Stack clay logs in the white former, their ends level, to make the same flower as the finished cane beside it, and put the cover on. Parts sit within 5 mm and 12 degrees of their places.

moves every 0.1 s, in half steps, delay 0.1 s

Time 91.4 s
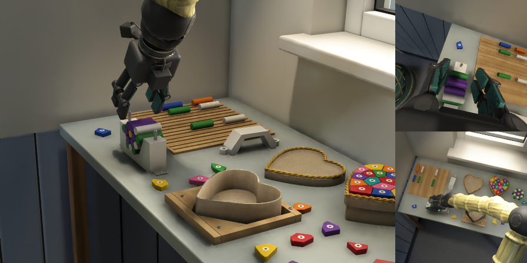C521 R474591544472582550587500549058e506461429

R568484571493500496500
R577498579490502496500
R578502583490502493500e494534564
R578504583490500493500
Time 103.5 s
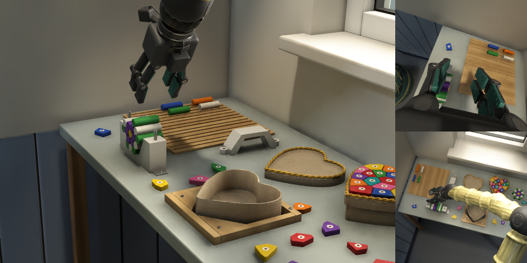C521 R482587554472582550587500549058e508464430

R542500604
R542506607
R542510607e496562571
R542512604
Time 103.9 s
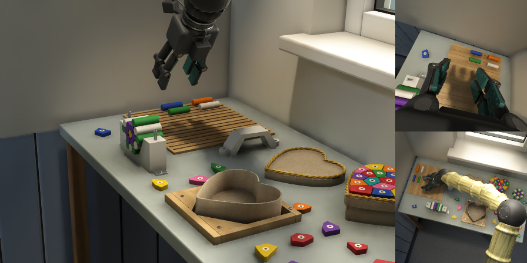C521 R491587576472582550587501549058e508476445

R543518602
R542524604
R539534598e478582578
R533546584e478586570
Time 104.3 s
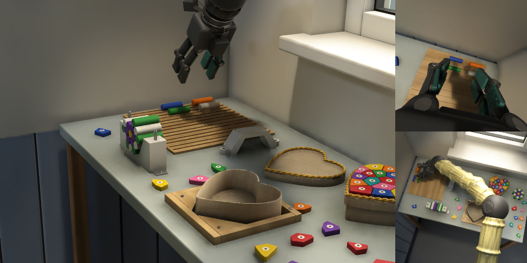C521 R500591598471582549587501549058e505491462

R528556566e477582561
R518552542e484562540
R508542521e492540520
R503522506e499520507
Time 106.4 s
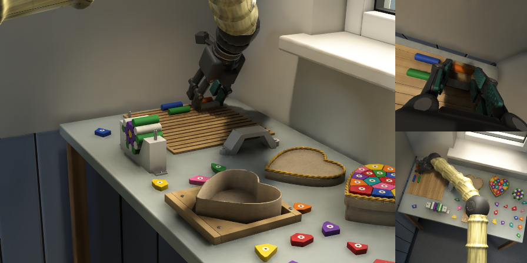C521 R506611614472582550587500549050e500514477

R485434472
R476424450e521416446
R467430427e527410431
R460450415e525414424
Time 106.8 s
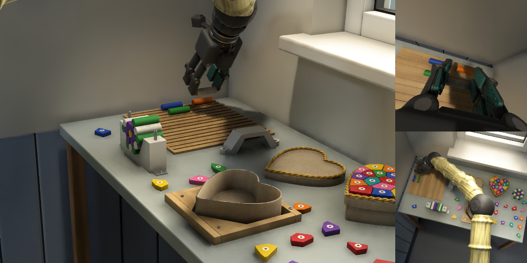C521 R503599608472582551587499549050e502501470

R457466409e521422426
R455476405e515428426
R455482402e512436429
R454486401e508440430
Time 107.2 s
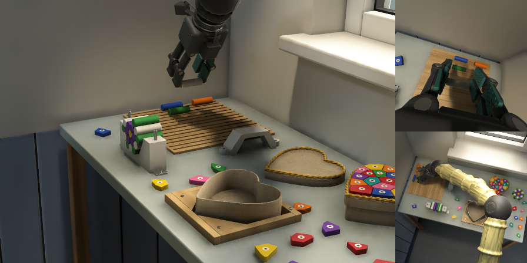C521 R495591589473582551587499549050e507483455

R452492402499500501500e504444435
R452496402e501448438
R452498402e499450441
R455500402e497452442
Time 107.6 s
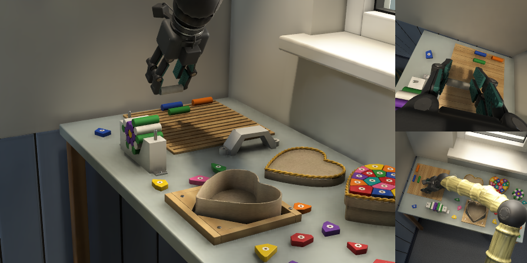C521 R485589568473582551588499548050e507471440

R455502408e496458449
R460504417
R469506437
R479506458
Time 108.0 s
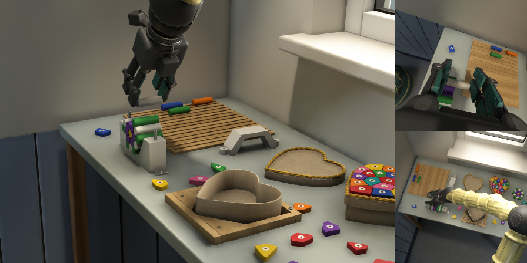C521 R476589548473582551587499548050e506461429

R491504480
R497502494
hold
hold
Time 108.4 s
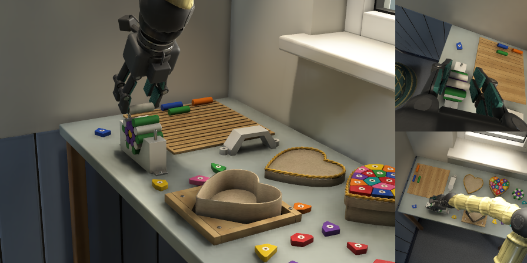C521 R473589542473582551587499549050e506459427

R501510499
R501522499499500501500
R501522499
R501514499500500500508
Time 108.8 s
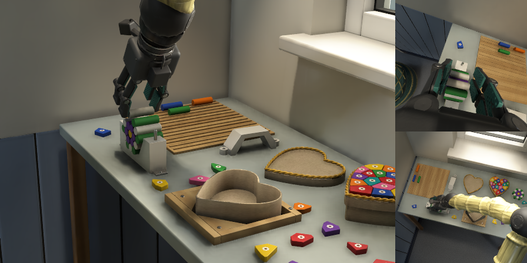C521 R474592542472582550587500549050e506461428

hold
hold
R500500500
R501498501
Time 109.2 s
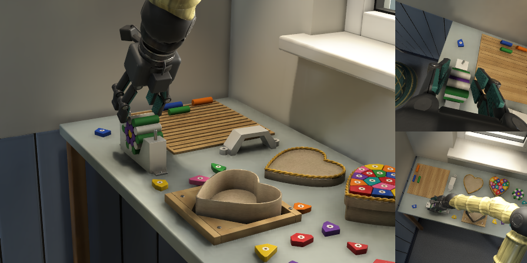C521 R474594542472582550587500549058e507462428

R500482503
R502466513
R510472548
R519488584e501528545
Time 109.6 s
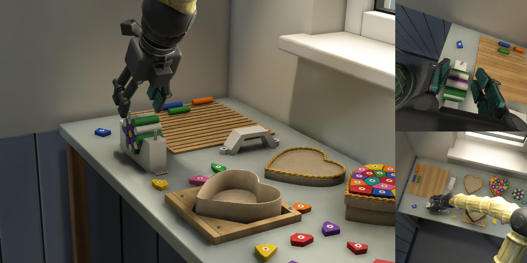C521 R474590543472582550587500549058e506460427

R525502601e504542559
R526502603e500542564
R525500601e496542565
R522504601e493546568
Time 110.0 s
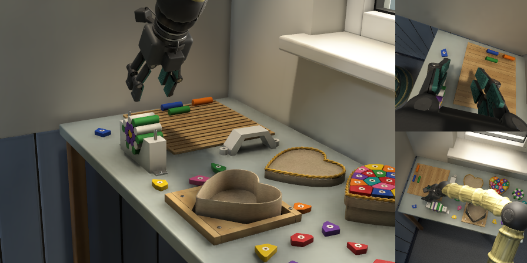C521 R479589563472582549587501549058e506467439

R524510603e492550570
R525516601e489554570
R523522597e488560571
R523530594e486566570
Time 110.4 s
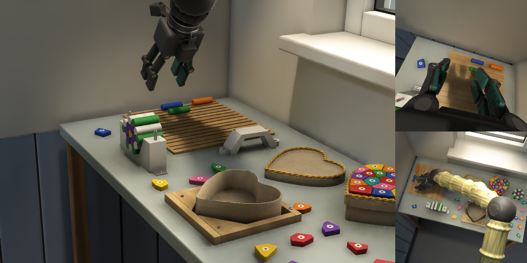C521 R484591584471582549587501549058e504478454

R520544583e486570564
R516554565e486566556
R508550538e492550534
R503536517e498532517
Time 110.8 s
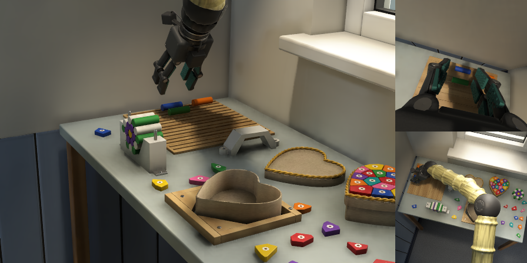C521 R488600602471582549587501549058e501493468

R502520504e500516506
Re500504500
hold
hold
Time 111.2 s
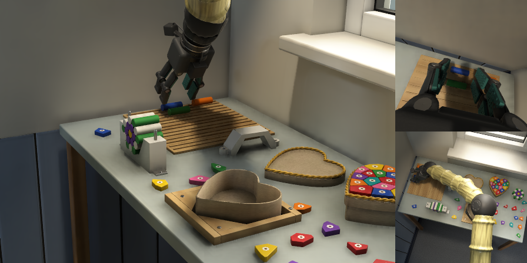C521 R489605604472582550587500549058e501498470

R499516499
R500532497501500499500
R500534497
R500522500
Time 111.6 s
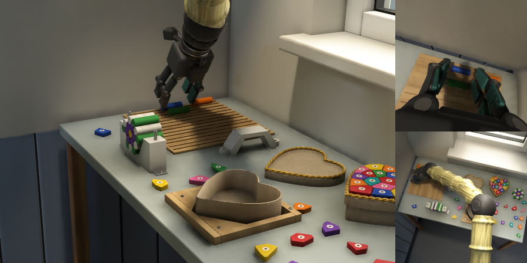C521 R489608604472582550587500549058e501499471

R499510499
hold
hold
R499498501500500500491
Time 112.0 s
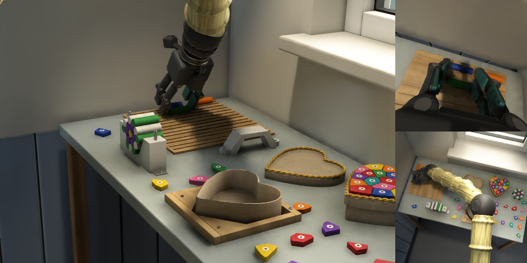C521 R489612604472582551587499549058e502501471

hold
hold
R500500500499500499497
hold
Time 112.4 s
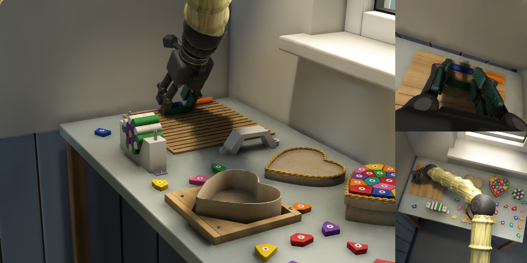C521 R489611604472582551587499549050e501501471

hold
R499496499500500500496
R500480497501500501509
R497458494e507476481
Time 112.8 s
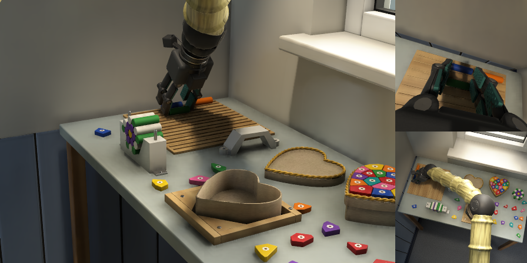C521 R489611604473582550587499549049e501500472

R492436479e506450470
R485424458e506428459
R480430437e509422445
R476444421e508424439
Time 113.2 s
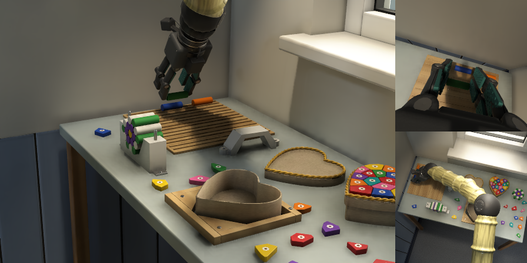C521 R488599599473582551587499548050e502490466

R473462413e510432435
R470472407e508438433
R469484405e507444435
R468488403e504450438
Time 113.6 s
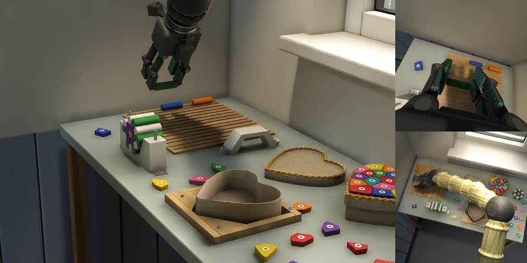C521 R482590581473581551587499548050e504475452

R468494403e503454439
R469498405e500458442
R472502410e500462448
R475504419e499468455
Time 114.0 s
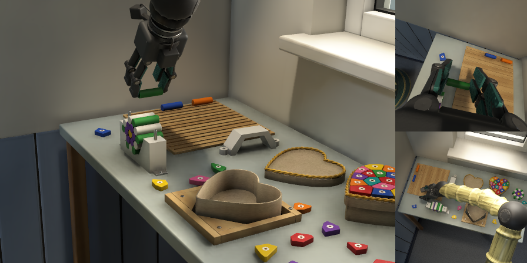C521 R476588560473581551587499549050e504464438

R479506438e499478466
R485506458e498488479
R494506480e500494492
Re500498497
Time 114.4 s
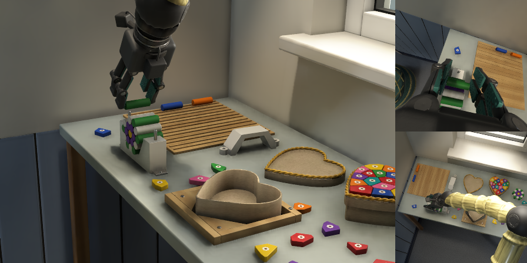C521 R471589547473582551587499549050e504459431

R500500500
hold
R500500500500502500500
R500514500
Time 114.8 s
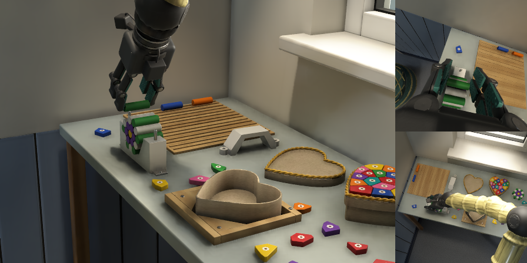C521 R471589546472582550587499549050e504458430

R503524500
R504524498499500501500
R503514497499500501510
R499506499500500500508
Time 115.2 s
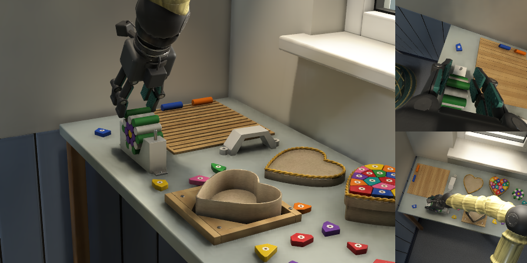C521 R472593546472582550588500548050e505461432

hold
hold
R500496500
R500482500
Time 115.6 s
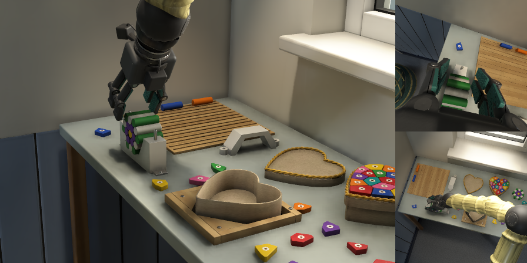C521 R472594545472582550588500548060e505461432

R503468500499498499500e501490482
R524466504496486496500e516510471
R551474507490472493487
R574488512484458490500
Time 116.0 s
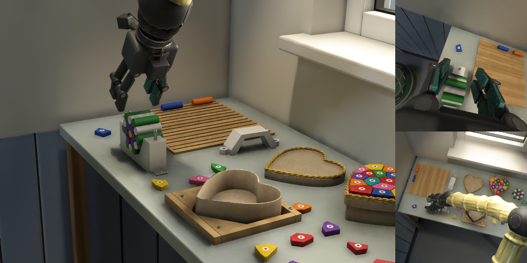C521 R474588546472583548586499552058e506460429

R584496514483448486500
R584500514484446485500
R581500514487444482500e511544538
R581504514487444479500e503536547
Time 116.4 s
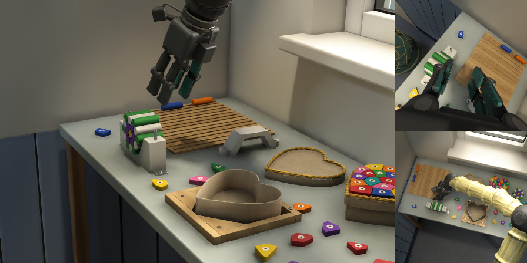C521 R491587548466590527562500578045e512471429

R582506515488444478500e494528552
R580510515491444478500e491526553
R578516514495444476500e490524548
R577522512497444475500e491524544
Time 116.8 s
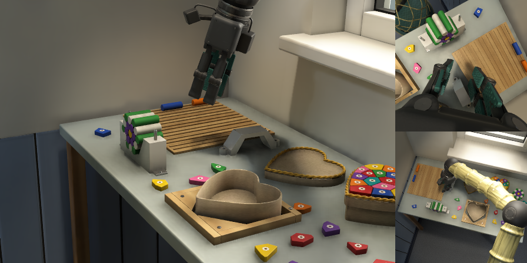C521 R509588551473596507525500597045e512479439

R572530514499444475500
R561542511502444474500
R545548507504446476500
R524542504505456480500e500514511
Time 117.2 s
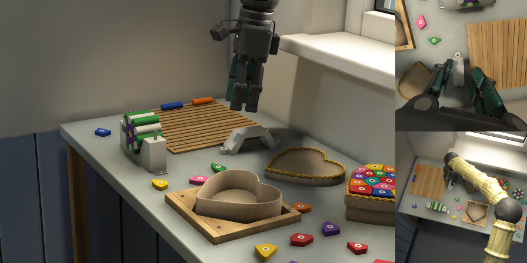C521 R524595554489599498483500599045e511485447

R509532503504468484500e502510504
R501518501504482490500e500502503
hold
hold
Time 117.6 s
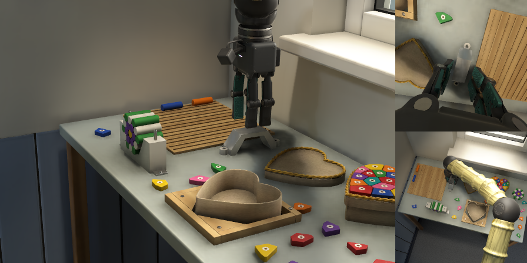C521 R528602554500600500460500591045e511487449

R499500501500500500500
R500500500
R500502500
R499514499500498500500
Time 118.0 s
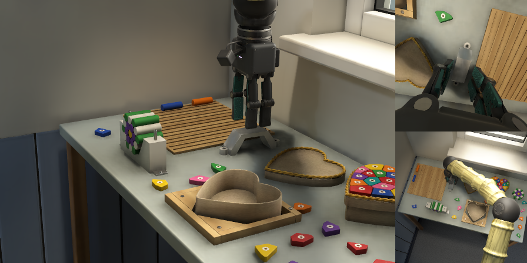C521 R528602554500600500459500591045e511487449

R499528499
R500528500
R500520500500500500486
R497508500
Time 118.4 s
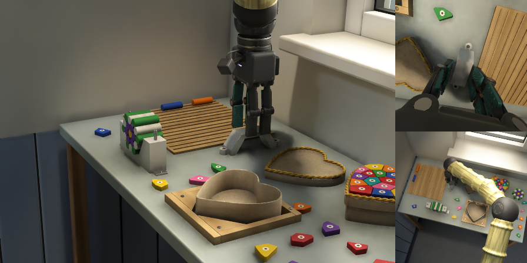C521 R528607554500600500458500591045e511489450

R497502500
hold
R500496500
R500482500500500500496
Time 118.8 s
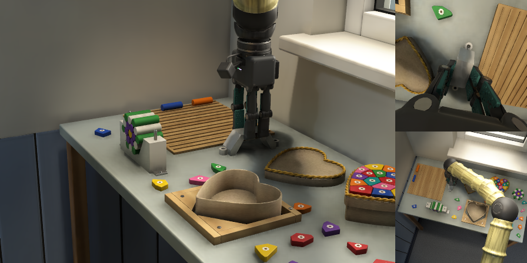C521 R528608554500600500458500591034e511490450

R497462500500502500505e500482489
R486440498500514500500e494464483
R476428493500528500500e487448482
R460428490500542500500e480436483
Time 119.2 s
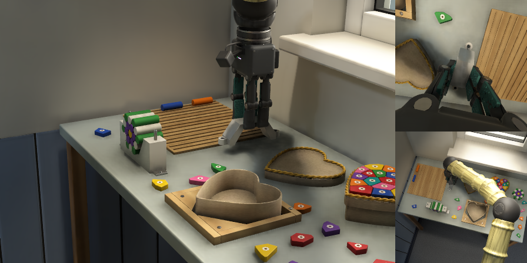C521 R527601554500600500462500593034e511485448

R446438487500552500500e474432486
R436452483500556500500e470434491
R427462480499556501500e467436494
R423470479499554501500e463438498
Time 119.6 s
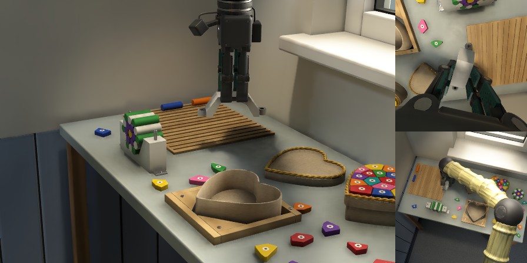C521 R516587551500600501497499600034e505471445

R420478479499556501500e459438502
R420486479500556500500e455442507
R419490481501556501500
R419494478500556503500
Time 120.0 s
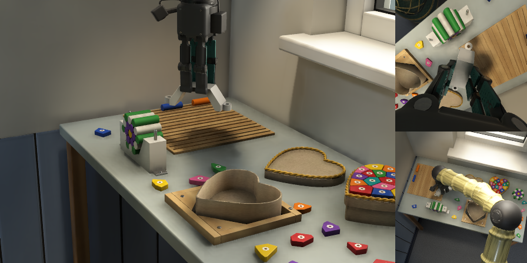C521 R500583546501600500538500592034e497457445

R419496478499556501500
R423502479500556500500e441452521
R433506483500554500500
R452510487500544503500
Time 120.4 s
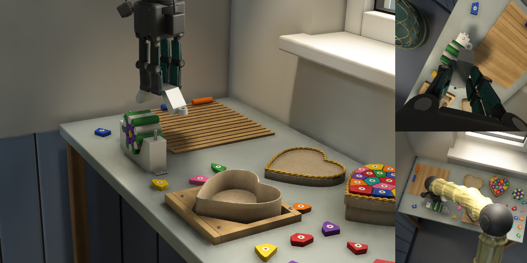C521 R482582541501600500573499569034e484446449

R472514492499532501500e460480525
R489510497500516500500e471488519
hold
hold
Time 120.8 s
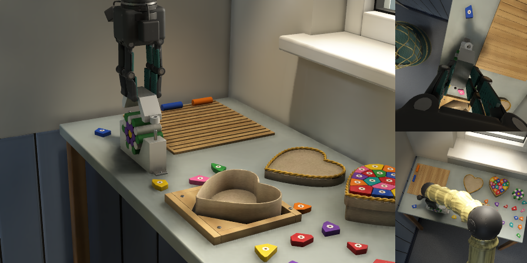C521 R475585539500600500587500549034e475441454

R500498500500500500500
R500500500
R499504499
R498506496
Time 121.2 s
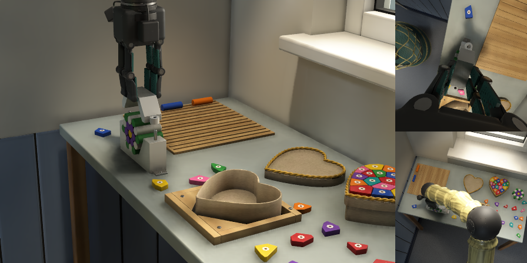C521 R475585539500600500587500549034e475441454

R500510497
R501512499
R500516500500502500500
R500518500
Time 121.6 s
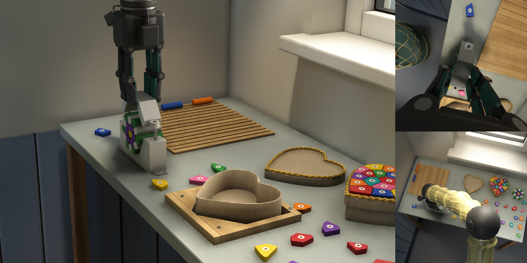C521 R475587539500600500587500549034e475441455

R500518500
R499518499
R499514499
R497508500
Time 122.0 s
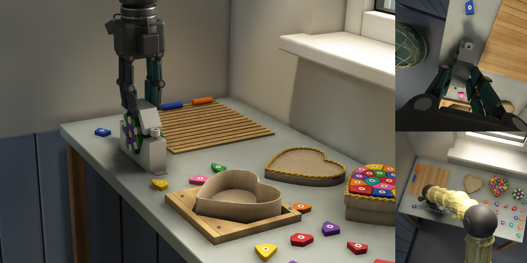C521 R476591539500600500587500549034e474443458

R497504500
hold
hold
hold
